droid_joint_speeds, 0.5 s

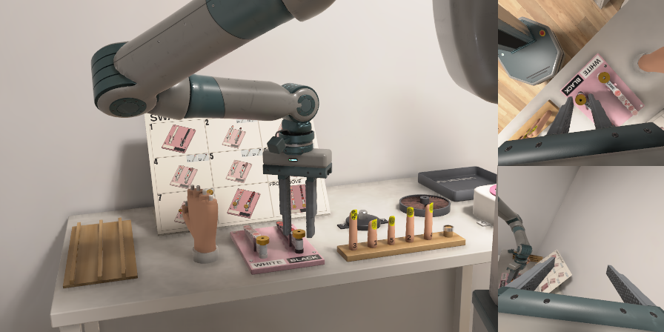R joints 36 26 -4 130 -94 70 -33, 546 -80 562, 35 94 -7, 87 -29 40, 128. L joints 29 63 -63 126 53 -81 42, 383 341 61, 0 0 -100, 29 96 0, 38. Torso joints 842. Camera -738 311 498, 96 11 -26, 10 -99 -4

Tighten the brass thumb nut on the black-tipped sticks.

[0.00, 0.00, 0.00, 0.00, 0.00, 0.00, 0.00, 0.00, -0.26, -0.08, 0.35, 0.00, -0.04, -0.15, 1.91, 0.70, -0.001]
